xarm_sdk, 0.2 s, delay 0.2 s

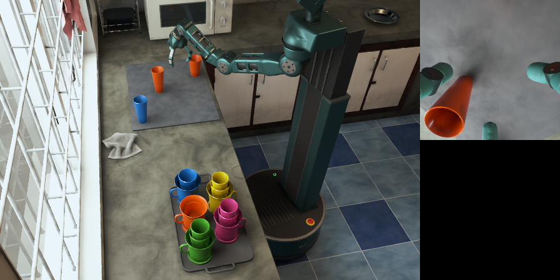R 393 -559 186, 2 -7 -100, -16 98 -7, 86, tips 0 -52 152, 45 26 153, -44 25 152. Base. Camera 1018 1179 1375, -31 -65 -69, -91 41 1
arm.set_servo_cartesian([393.3, -559.0, 186.3, -175.8, 0.4, -170.8])
arm.set_gripper_position(496)
arm.move_thumb(0.0, -51.7, 152.1)
arm.move_index(44.8, 25.9, 152.6)
arm.move_middle(-44.1, 25.5, 152.1)
base.move(0.0, 0.0, 0.0)

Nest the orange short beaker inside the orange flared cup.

arm.set_servo_cartesian([394.5, -558.5, 186.1, -175.8, 0.3, -170.8])
arm.move_thumb(0.0, -51.9, 152.1)
arm.move_index(45.1, 25.9, 152.2)
arm.move_middle(-44.4, 25.7, 152.1)
base.move(0.0, 0.0, -8.6)
